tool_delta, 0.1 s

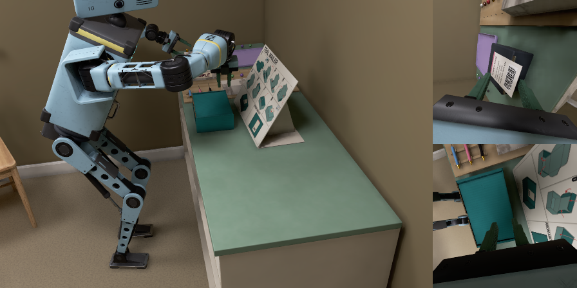R -2 743 1666, -2 97 24, 99 0 10, 30. L -203 822 2303, 81 57 13, -56 82 -10, 60. Base. Camera 918, -2 53 85, 100 5 0

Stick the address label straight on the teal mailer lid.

R500500500 L500500500500500500495 B500500500
